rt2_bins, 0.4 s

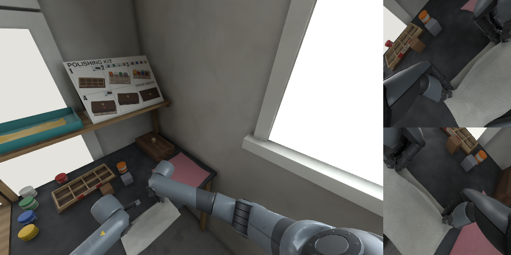R 579 -78 24, -30 -16 -94, 81 47 -34, 0, tips 15 41 124, 24 50 125, 6 51 126, -13 48 121. L 519 94 25, -33 -6 -94, -93 -17 34, 0, tips 14 -38 124, 24 -49 124, 6 -50 125, -13 -48 121. Base. Head -25 32. Camera 131 -38 721, 77 -36 -53, -42 -91 0

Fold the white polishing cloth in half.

0 128 128 128 128 128 128 185 126 96 135 131 156 133 128 148 130 127 141 128 128 128 128 128 128 128 187 126 159 136 131 101 133 128 107 131 127 117 128 128 128 128 128 128
